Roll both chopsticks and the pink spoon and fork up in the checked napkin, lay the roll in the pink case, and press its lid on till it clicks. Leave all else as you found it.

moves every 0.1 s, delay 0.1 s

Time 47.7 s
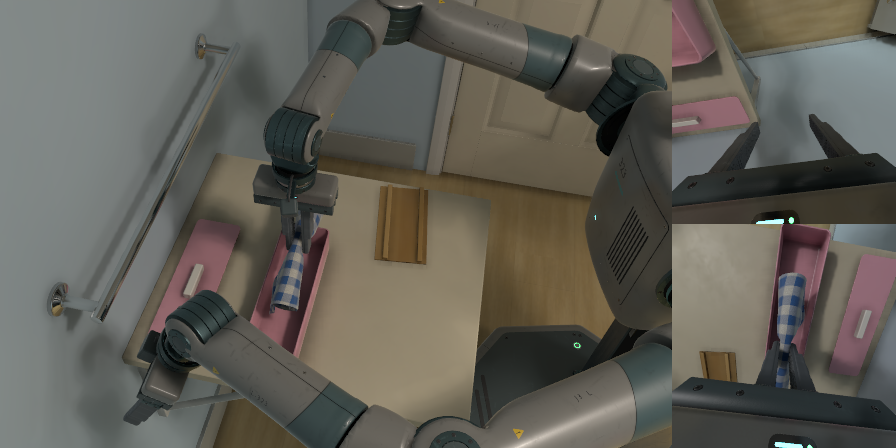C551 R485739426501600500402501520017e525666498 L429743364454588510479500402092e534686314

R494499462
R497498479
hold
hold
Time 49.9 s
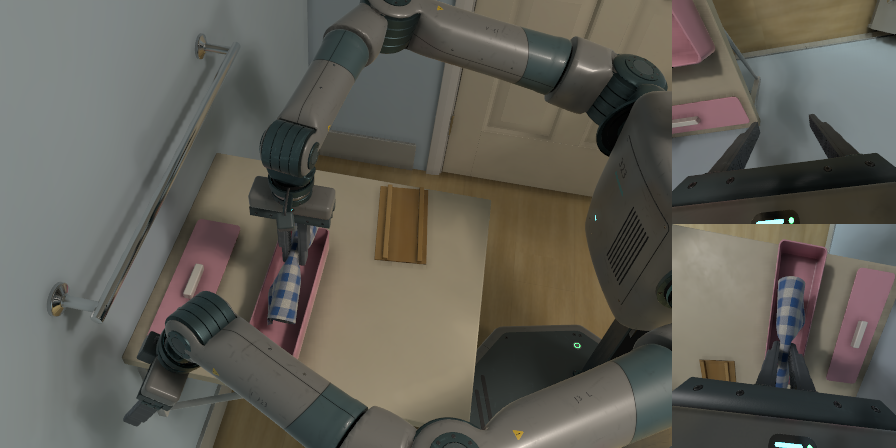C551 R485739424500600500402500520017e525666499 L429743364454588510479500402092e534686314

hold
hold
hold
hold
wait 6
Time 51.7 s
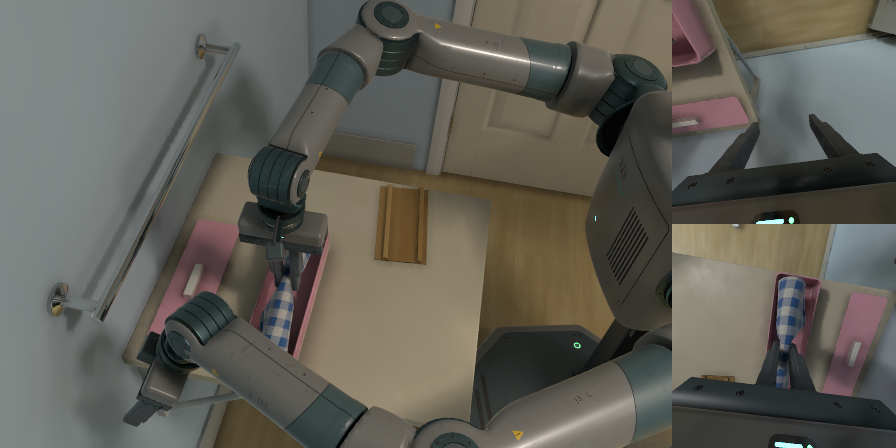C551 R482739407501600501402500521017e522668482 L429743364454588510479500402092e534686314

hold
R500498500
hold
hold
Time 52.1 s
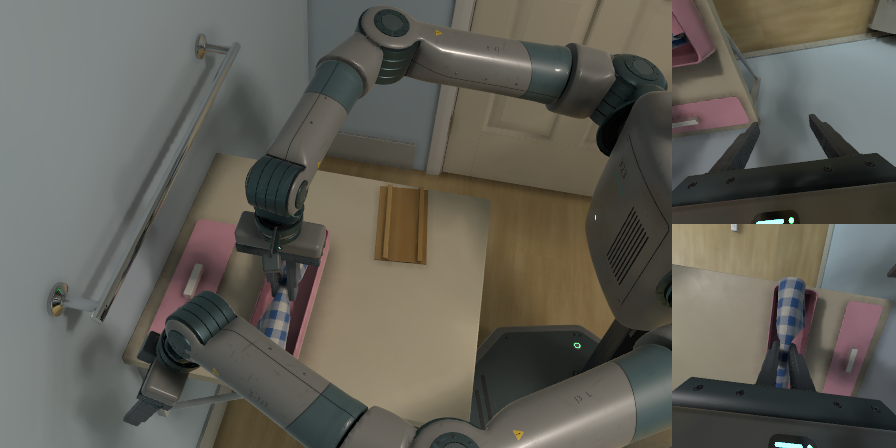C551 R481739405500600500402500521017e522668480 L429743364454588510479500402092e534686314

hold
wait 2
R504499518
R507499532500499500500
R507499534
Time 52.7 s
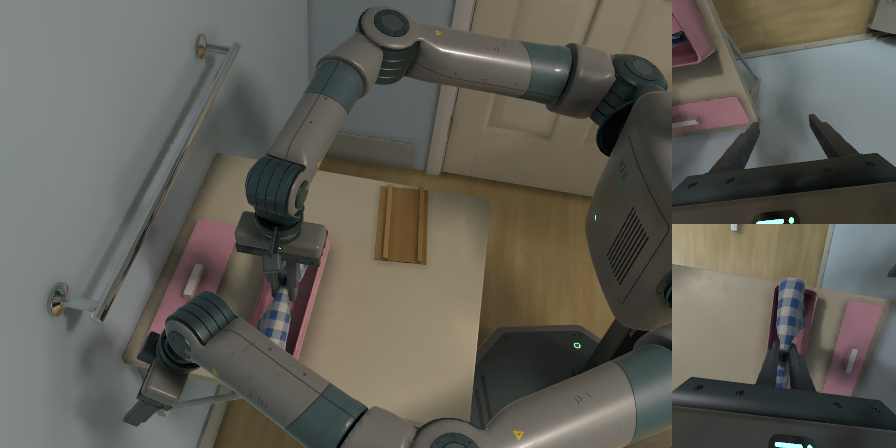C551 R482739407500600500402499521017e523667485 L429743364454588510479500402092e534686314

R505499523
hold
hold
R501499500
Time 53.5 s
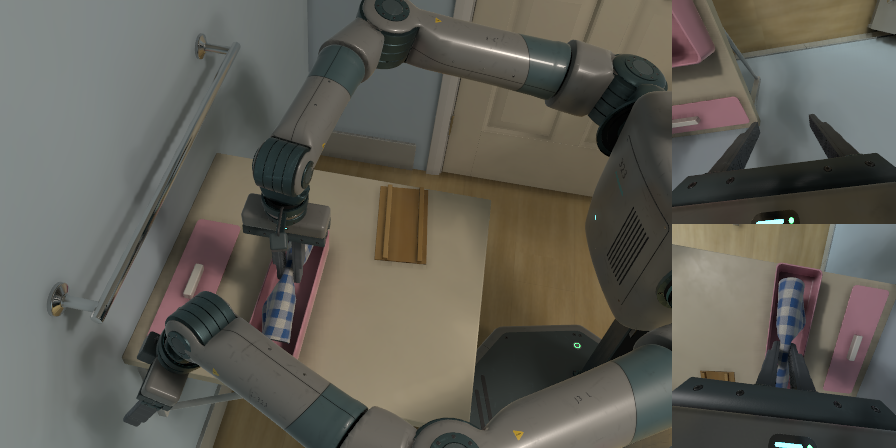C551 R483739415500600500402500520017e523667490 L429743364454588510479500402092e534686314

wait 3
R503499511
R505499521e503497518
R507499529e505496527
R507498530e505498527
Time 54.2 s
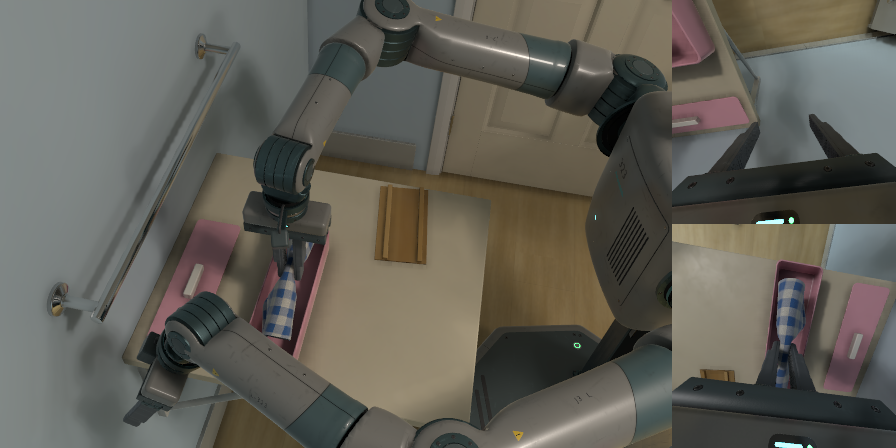C551 R484739418500600500402500520017e524666495 L429743364454588510479500402092e534686314

R506498522
R503498513
R502499505
hold
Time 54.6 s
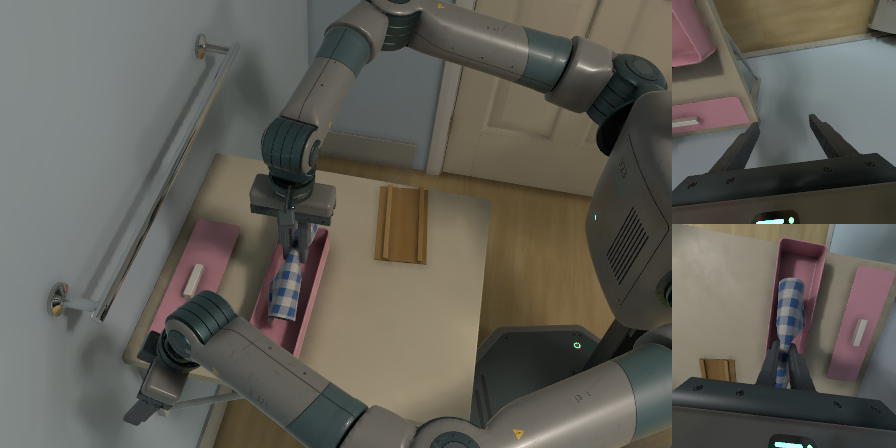C551 R485739425500600500402500520017e525666500 L429743364454588510479500402092e534686314

hold
hold
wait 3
R498499483
R494499466
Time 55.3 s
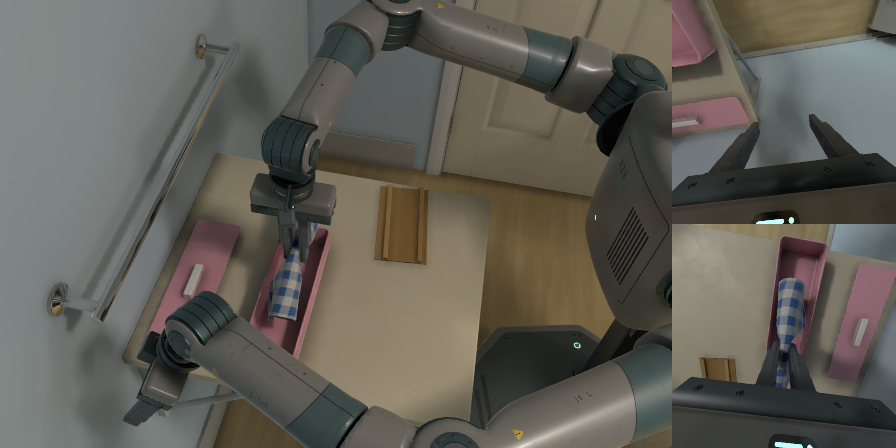C551 R485739425500600500402500520017e525666500 L429743364454588510479500402092e534686314

R492499451
R491499450
R494499464
R498499480
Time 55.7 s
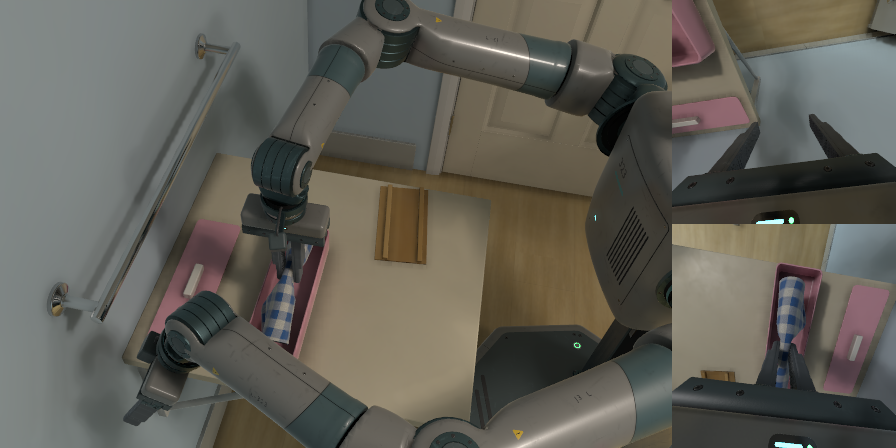C551 R482739410500600501402500520017e523667484 L429743364454588510479500402092e534686314

hold
hold
hold
hold
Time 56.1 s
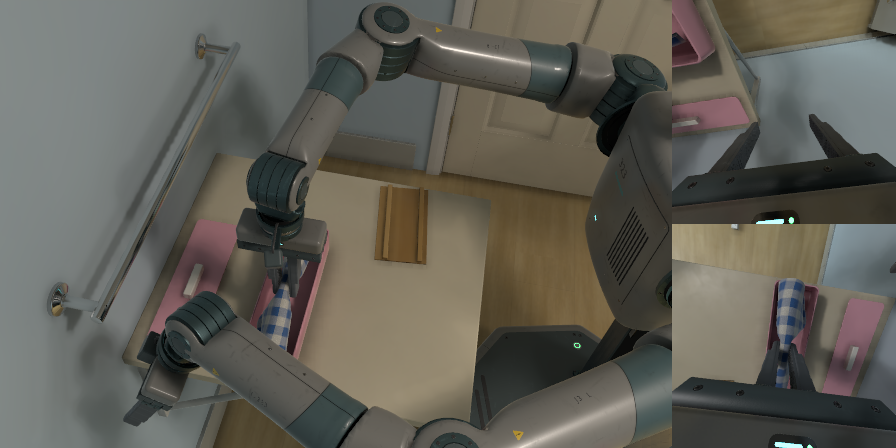C551 R482739407500600500402500520017e523667482 L429743364454588510479500402092e534686314

hold
hold
hold
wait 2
R503499514
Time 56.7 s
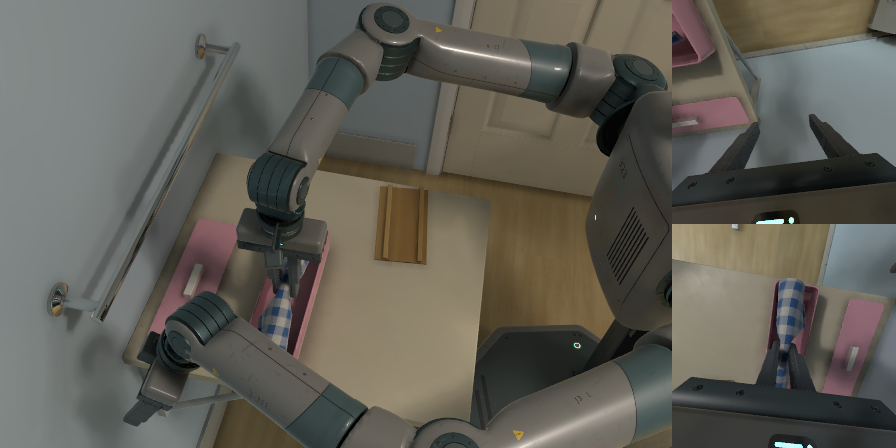C551 R482739407500600500402500520017e523667482 L429743364454588510479500402092e534686314

R505499525
R505498527500501500500
R504498518
hold
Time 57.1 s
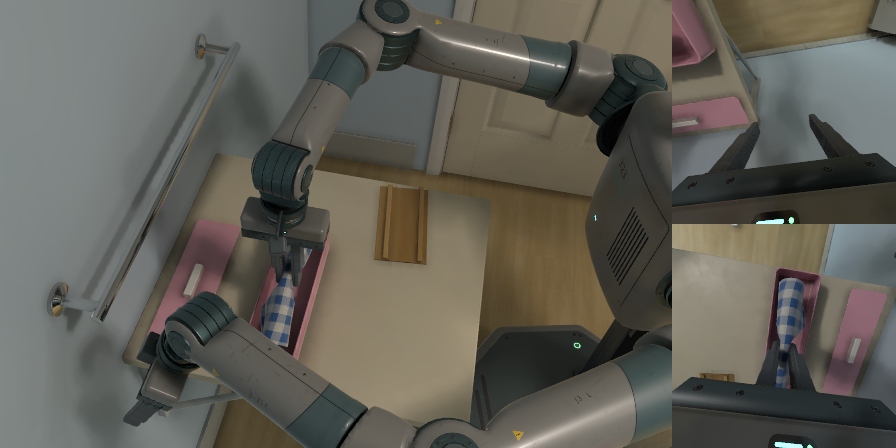C551 R483739414500600500402500521017e523667489 L429743364454588510479500402092e534686314

R502499502
hold
R501499501
hold
hold
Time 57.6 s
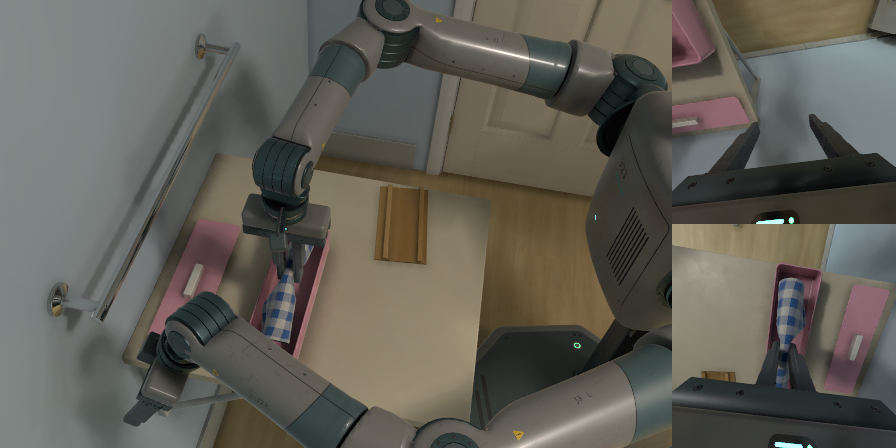C551 R483739414500600500402500521017e523667490 L429743364454588510479500402092e534686314

R503499511
R505499522
R506499531500499500500
R507499532
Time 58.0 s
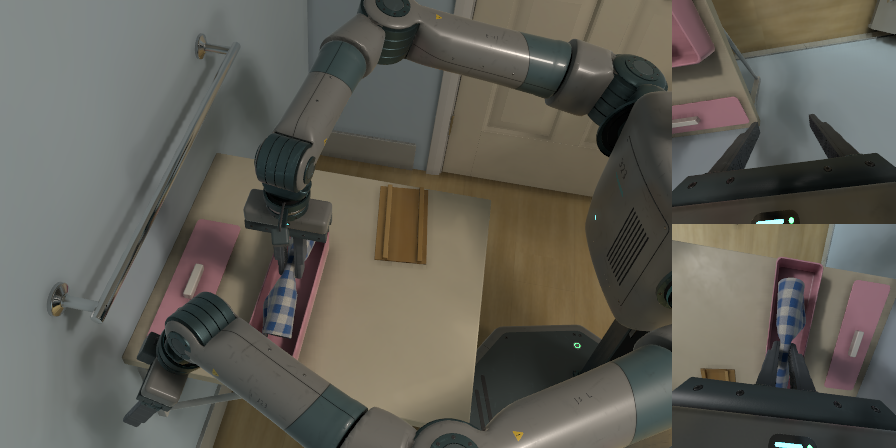C551 R484739420500600500402500521017e524667495 L429743364454588510479500402092e534686314

R506499524
hold
R502498505500500500500
hold
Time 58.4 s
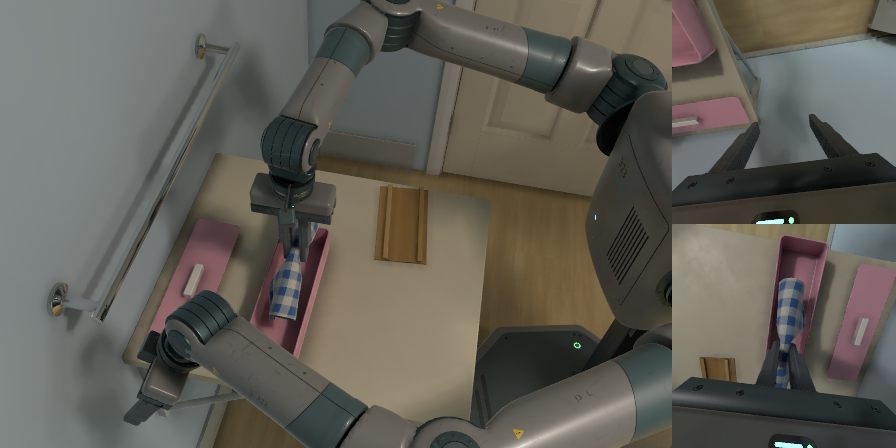C551 R485739425500600500402500520017e525667501 L429743364454588510479500402092e534686314

hold
R501499501
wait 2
R497499483
R494499466e494501464
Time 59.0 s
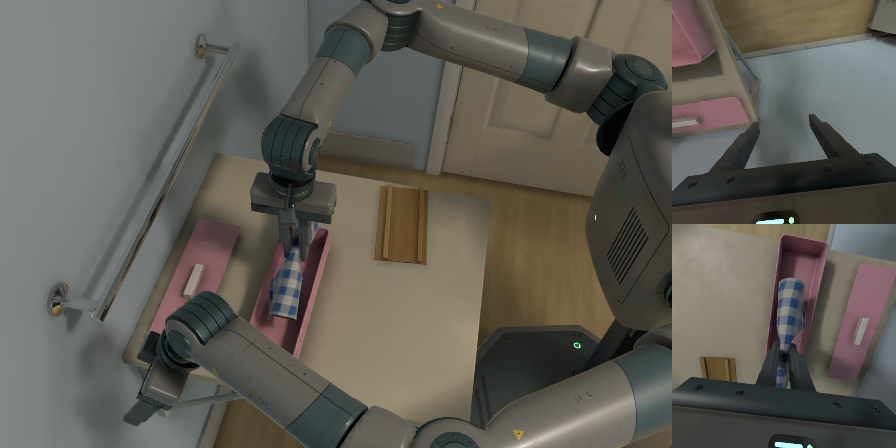C551 R485739425500600500402500520017e525667500 L429743364454588510479500402092e534686314

R492499451e492501447
R492499450 L501499499
R494499464
R497499480
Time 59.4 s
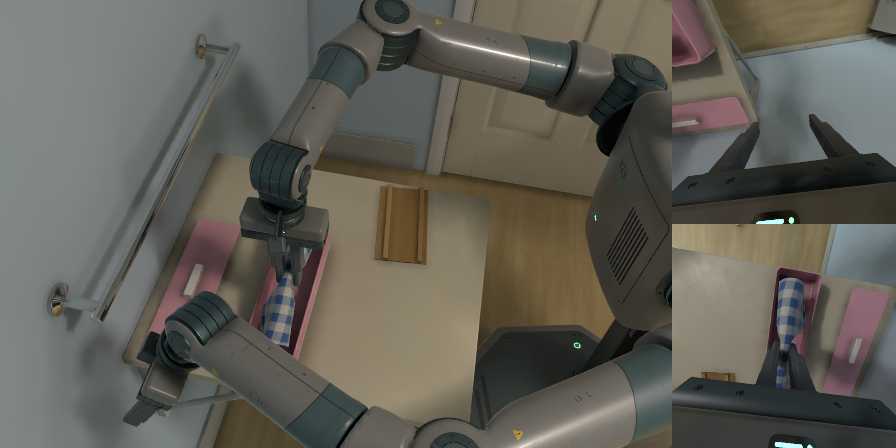C551 R483739411501600501402501520017e523667488 L429743364454588510479500402092e534686314

hold
hold
hold
hold
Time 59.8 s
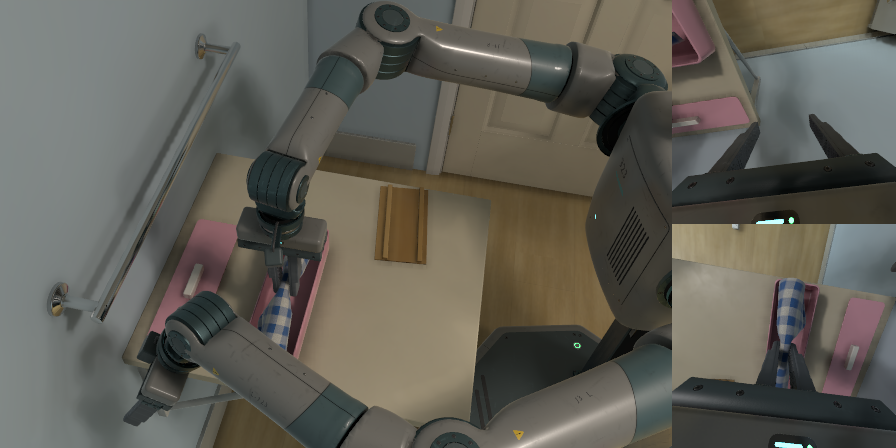C551 R482739408500600500402500520017e523667482 L429743364454588510479500402092e534686314

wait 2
R503499513
R504499523
R504499525
R504498517
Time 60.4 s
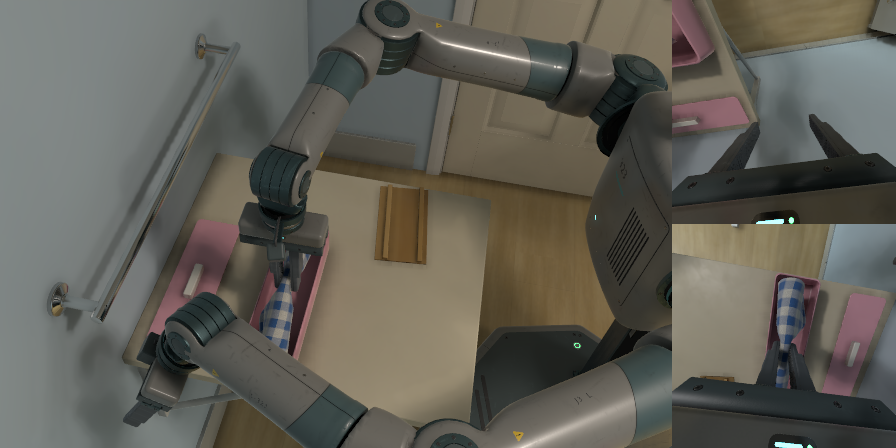C551 R483739413500600500402500520017e523667488 L429743364454588510479500402092e534686314

hold
hold
hold
R500499501
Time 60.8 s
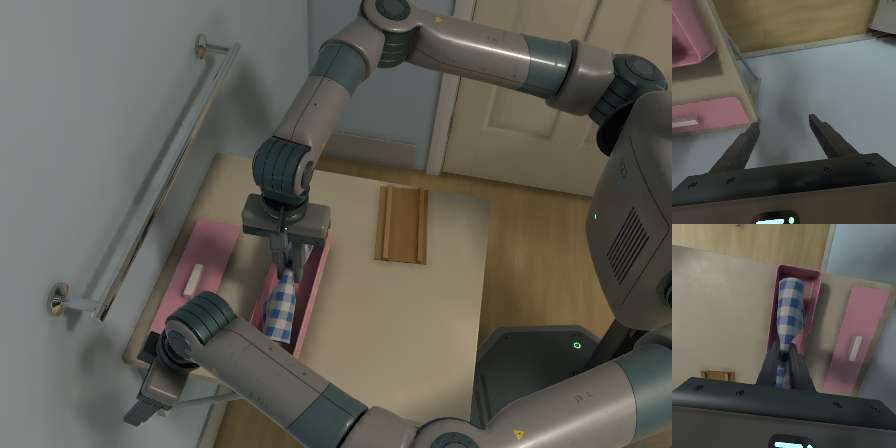C551 R483739414500600500402500520017e523667489 L429743364454588510479500402092e534686314

hold
hold
hold
R503499511
R505499521
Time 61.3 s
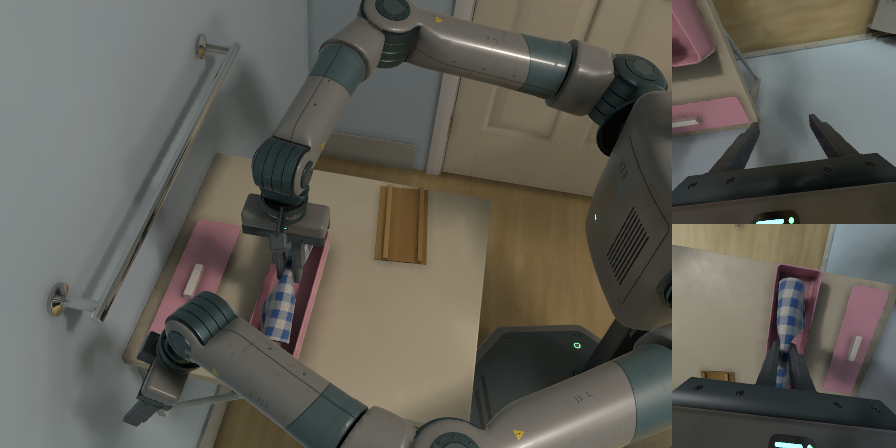C551 R483739415500600500402500520017e523667490 L429743364454588510479500402092e534686314

R506499530
R507499530
R506499522
R504499513
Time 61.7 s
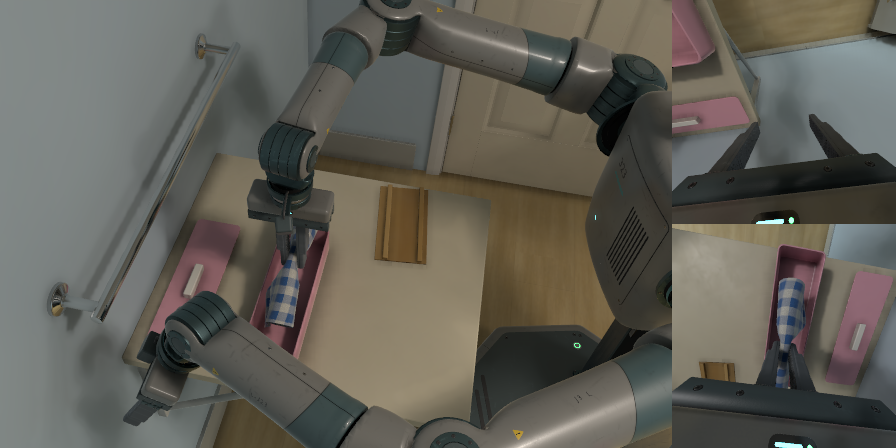C551 R485739424500600500402500520017e525666499 L429743364454588510479500402092e534686314

hold
hold
hold
hold
hold
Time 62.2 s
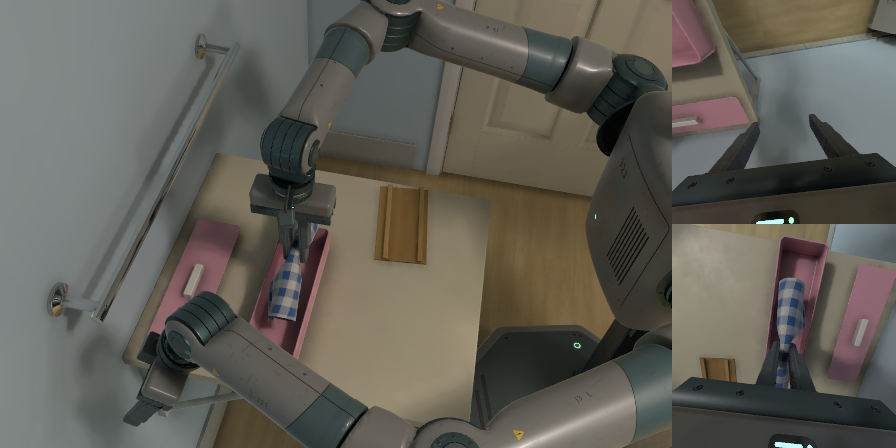C551 R485739425500600500402500520017e525667500 L429743364454588510479500402092e534686314

R497499483
R494499465
R492499451
R492499449
R495499463
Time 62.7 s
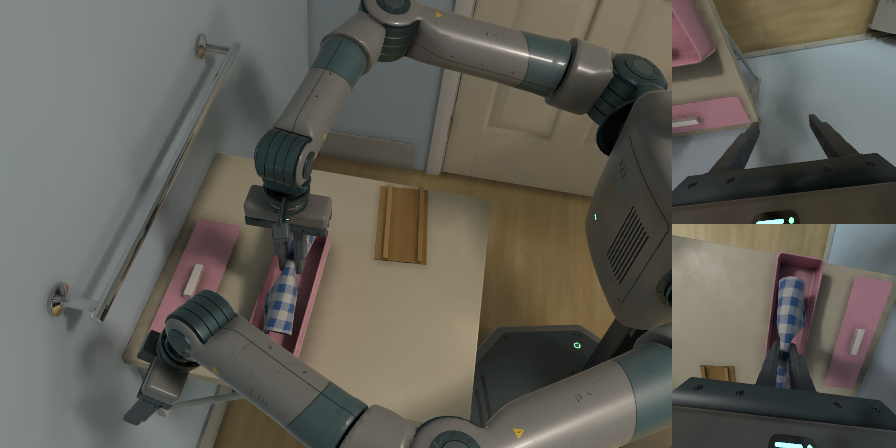C551 R483739414501600500402501520017e523667487 L429743364454588510479500402092e534686314

R497498479
hold
hold
hold
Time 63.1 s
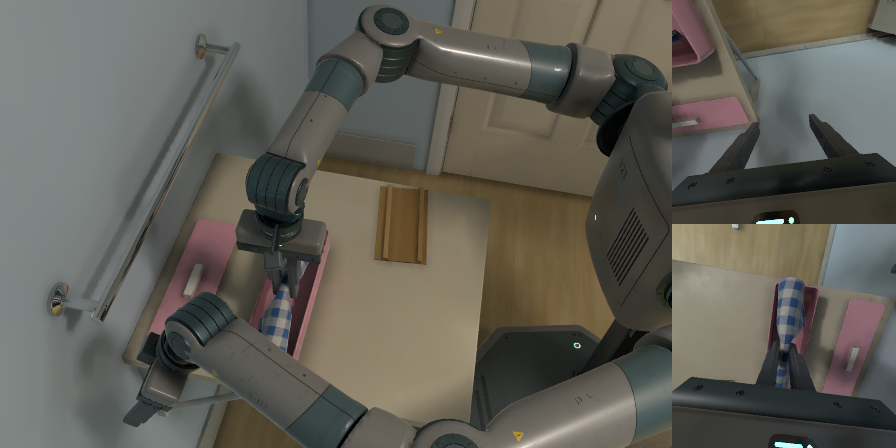C551 R482739407500600500402500520017e522668482 L429743364454588510479500402092e534686314

hold
hold
R503499515
R506499527
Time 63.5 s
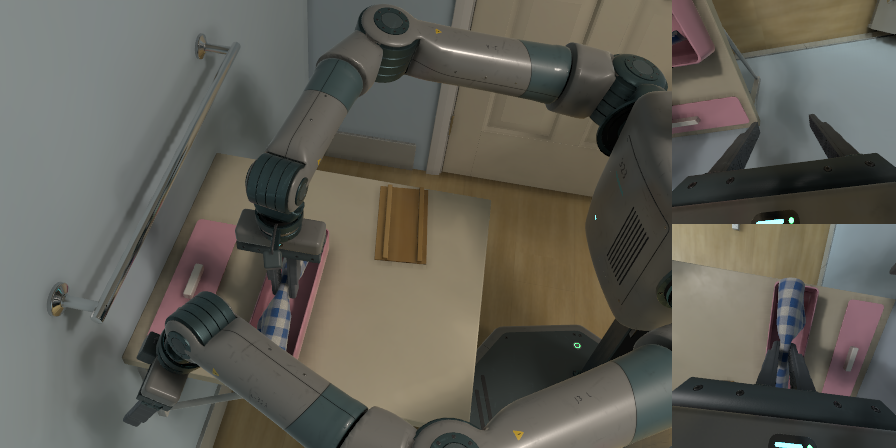C551 R482739407500600500402500520017e522668482 L429743364454588510479500402092e534686314

R506499528
R505499519
hold
hold
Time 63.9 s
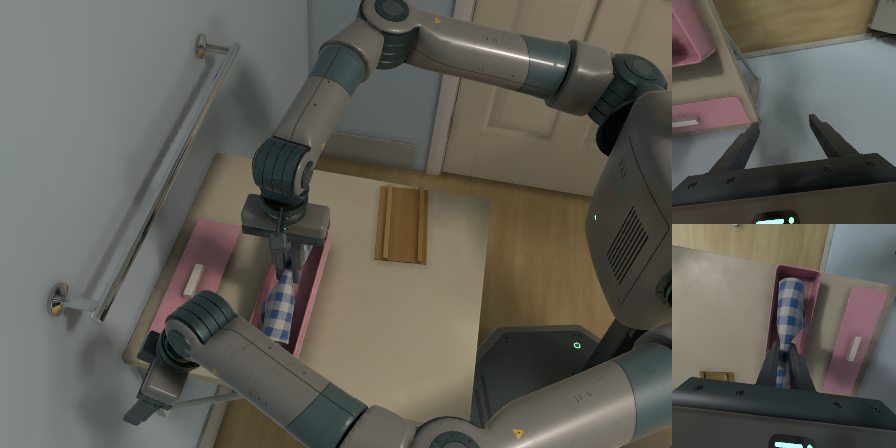C551 R483739414500600500402500520017e523667490 L429743364454588510479500402092e534686314

hold
hold
hold
R505499520e503498518
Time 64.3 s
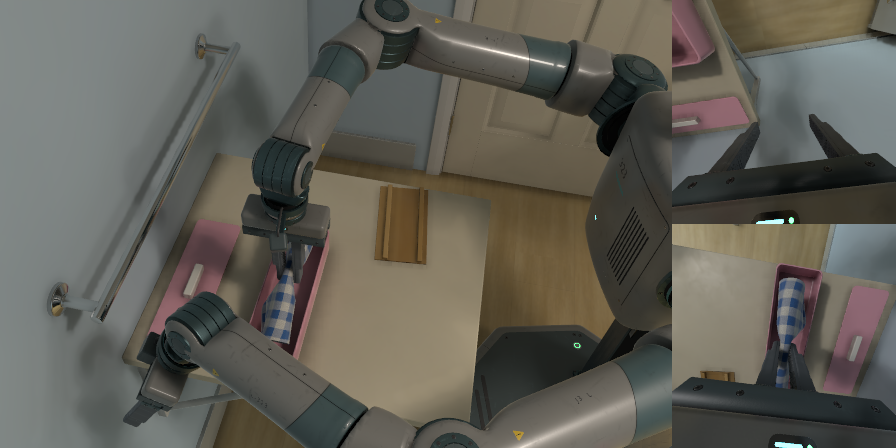C551 R483739414500600500402500520017e523667490 L429743364454588510479500402092e534686314

R508499536e506496534
R508498537e506498535
R506498525e503501520
hold
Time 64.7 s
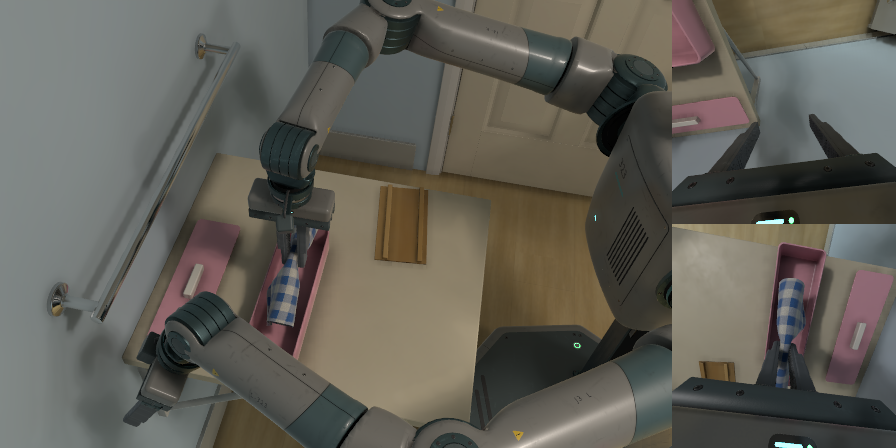C551 R485739424500600500402500520017e525666500 L429743364454588510479500402092e534686314

hold
hold
hold
hold
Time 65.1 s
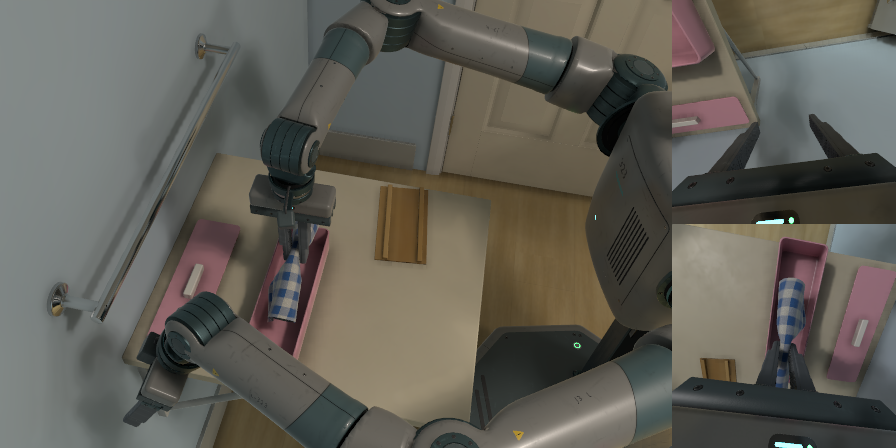C551 R485739424500600500402500520017e525666500 L429743364454588510479500402092e534686314

R505499520
R508499536
R508499537
R506499524
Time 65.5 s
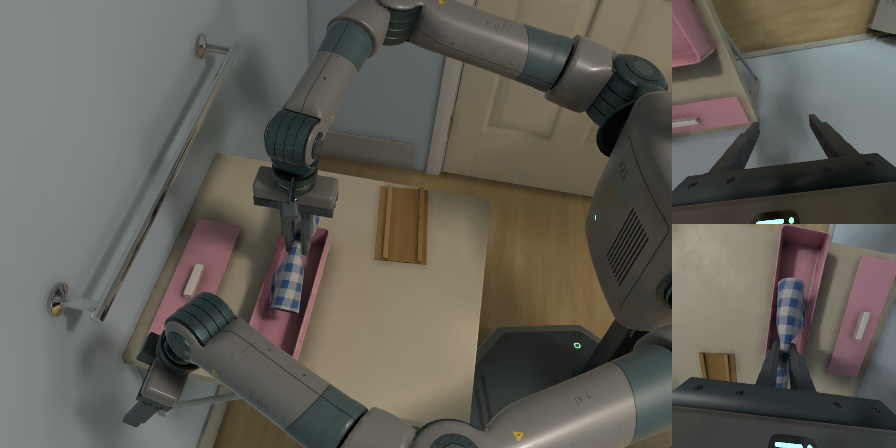C551 R487739433499600500402499520017e527666508 L429743364454588510479500402092e534686314

hold
hold
R501499500
hold
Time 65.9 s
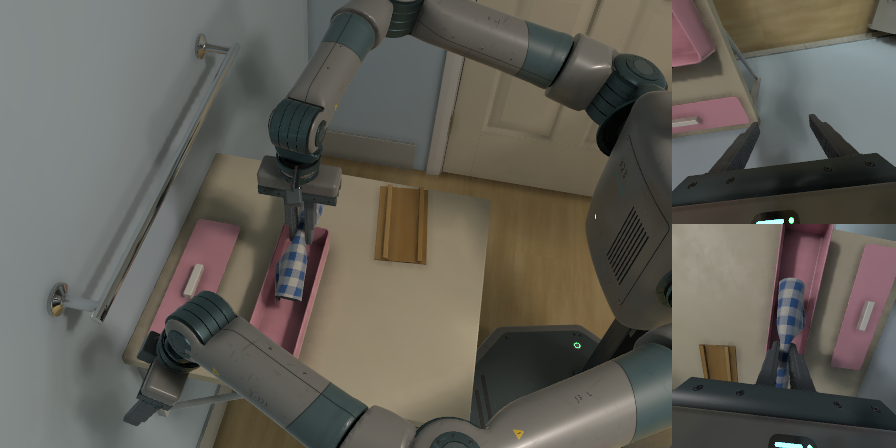C551 R487739435500600500402500520017e528666510 L429743364454588510479500402092e534686314

hold
R497499483
R494499465
R491499449
